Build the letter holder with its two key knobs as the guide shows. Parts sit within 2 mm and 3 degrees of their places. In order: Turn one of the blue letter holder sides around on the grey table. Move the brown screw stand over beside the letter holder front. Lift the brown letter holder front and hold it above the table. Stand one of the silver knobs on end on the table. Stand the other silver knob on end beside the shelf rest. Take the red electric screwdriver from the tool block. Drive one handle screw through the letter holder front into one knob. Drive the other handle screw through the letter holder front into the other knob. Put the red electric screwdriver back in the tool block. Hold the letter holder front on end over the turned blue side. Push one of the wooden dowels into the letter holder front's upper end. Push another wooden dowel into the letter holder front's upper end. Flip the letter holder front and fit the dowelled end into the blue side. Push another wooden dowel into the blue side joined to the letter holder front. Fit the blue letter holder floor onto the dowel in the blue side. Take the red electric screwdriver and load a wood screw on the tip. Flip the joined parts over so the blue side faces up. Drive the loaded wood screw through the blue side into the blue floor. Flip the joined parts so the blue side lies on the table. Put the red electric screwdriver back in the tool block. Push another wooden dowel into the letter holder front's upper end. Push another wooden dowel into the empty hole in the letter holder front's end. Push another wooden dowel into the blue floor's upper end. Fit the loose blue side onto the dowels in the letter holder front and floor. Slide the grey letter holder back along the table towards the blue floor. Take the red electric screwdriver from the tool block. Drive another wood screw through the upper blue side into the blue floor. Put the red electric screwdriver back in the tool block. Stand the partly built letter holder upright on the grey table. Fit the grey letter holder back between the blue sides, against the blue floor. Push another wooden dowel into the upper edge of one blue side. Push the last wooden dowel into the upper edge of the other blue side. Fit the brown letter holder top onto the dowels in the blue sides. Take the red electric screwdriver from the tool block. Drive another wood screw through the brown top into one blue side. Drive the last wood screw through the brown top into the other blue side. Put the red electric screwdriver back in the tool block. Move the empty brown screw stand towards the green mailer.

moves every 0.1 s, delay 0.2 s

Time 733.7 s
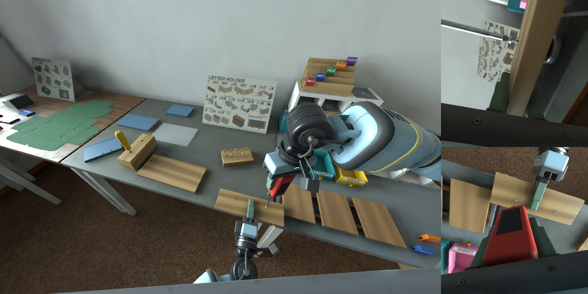C545 R538598311500600500403500477042e610552289 L524637318525499597500600501016e445626226 E497545

hold
hold
hold
hold
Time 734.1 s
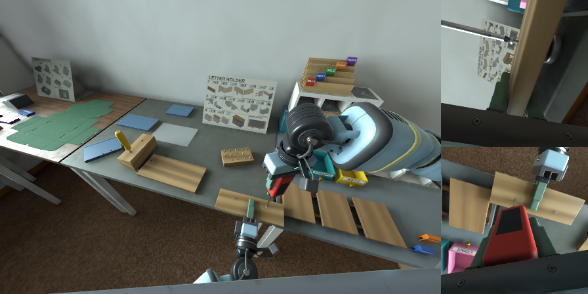C545 R538598311500600500403500477042e610552289 L524637318525499597500600501016e445626226 E497545

hold
hold
R500501499
R499504499
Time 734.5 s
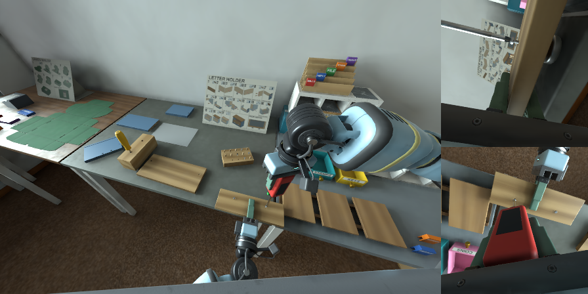C545 R538598311500600500403500477042e610552289 L524637318525499597500600501016e445626226 E497545

R499506499
hold
hold
hold
